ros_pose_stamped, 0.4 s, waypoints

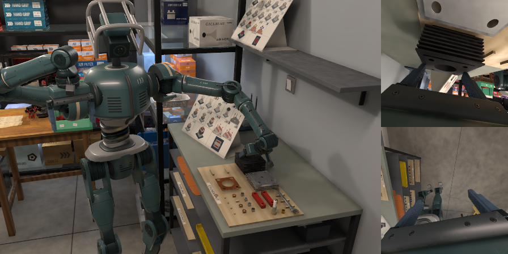R 359 -299 417, 0 0 -100, 0 -100 0, 110. L 390 483 89, -70 26 -67, -35 -94 0, 88. Base. Camera 1396 -577 842, -75 53 -40, 57 82 1
right_pose: {position: {x: 0.3587, y: -0.2992, z: 0.4174}, orientation: {x: -1.000, y: 0.000, z: 0.000, w: 0.001}}
right_gripper: {position: 0.1100}
left_pose: {position: {x: 0.3897, y: 0.4833, z: 0.0892}, orientation: {x: -0.899, y: 0.162, z: 0.400, w: 0.072}}
left_gripper: {position: 0.0878}
base: {forward: 0.0000, left: 0.0000, turn_left: 0.000}

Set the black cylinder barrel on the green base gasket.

right_pose: {position: {x: 0.3595, y: -0.2983, z: 0.4176}, orientation: {x: -1.000, y: 0.000, z: 0.001, w: 0.000}}
left_pose: {position: {x: 0.3883, y: 0.4830, z: 0.0973}, orientation: {x: -0.901, y: 0.163, z: 0.396, w: 0.071}}
left_gripper: {position: 0.0755}
base: {forward: -0.0001, left: 0.0000, turn_left: 0.000}
